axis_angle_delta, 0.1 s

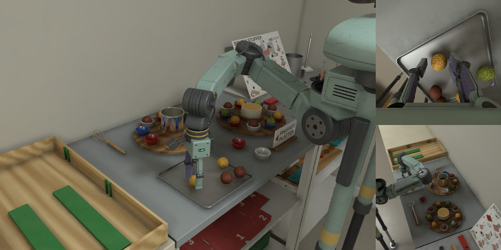R 466 291 858, 0 0 -100, 89 -46 0, 50. Base. Camera -85 892 1445, 62 -64 -45, -71 -71 2

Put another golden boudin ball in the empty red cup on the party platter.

position: 0.0 0.0 -0.3; gripper: 3.3
base: 0.0 0.0 0.0
